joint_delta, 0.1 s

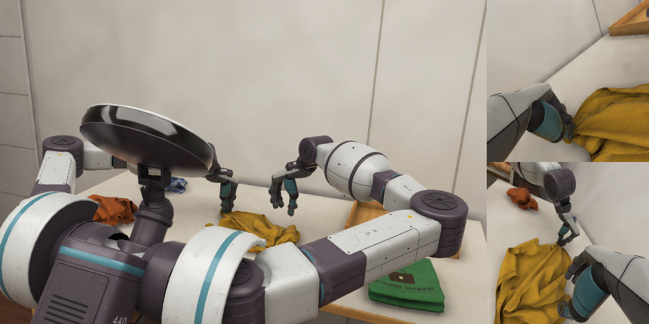R joints 137 44 -89 98 97 -59 -1, 811 -73 919, 0 0 -100, 57 82 0, 50, tips 21 23 153, 30 93 154, 6 93 154. L joints 138 44 -102 96 67 -60 54, 894 173 835, 0 0 -100, -100 10 0, 0, tips 19 -49 155, 31 -60 154, 5 -63 154. Torso joints 232. Base. Camera -482 -473 1487, 88 37 -30, 40 -92 3

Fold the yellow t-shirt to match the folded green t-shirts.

R481489520473544485402501t500500500i500500500m500500500 Lt504477492i498511495m501505498 B500500500
